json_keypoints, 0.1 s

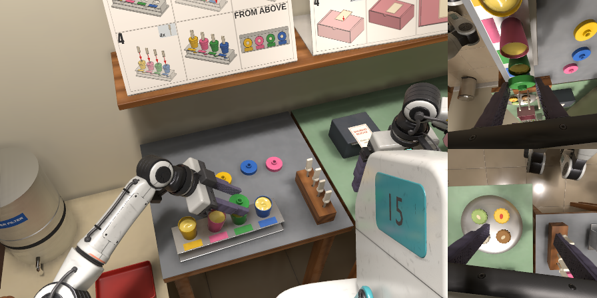R 422 -177 170, 0 0 -100, 0 100 0, 128. L 434 178 134, 12 -67 -73, 98 18 0, 51. Base. Camera -87 225 932, 66 -2 -75, -9 -99 -5
{"right": {"points": [421.9, -177.4, 289.6, 421.9, -251.4, 169.6, 422.0, -103.4, 169.6]}, "left": {"points": [420.1, 258.2, 221.2, 469.4, 183.9, 133.4, 399.4, 171.2, 133.7]}, "base": [0.0, 0.0, 0.000]}

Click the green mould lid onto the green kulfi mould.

{"left": {"points": [420.1, 258.2, 221.2, 464.5, 183.0, 133.4, 404.2, 172.1, 133.7]}, "base": [-0.2, 0.0, 0.000]}
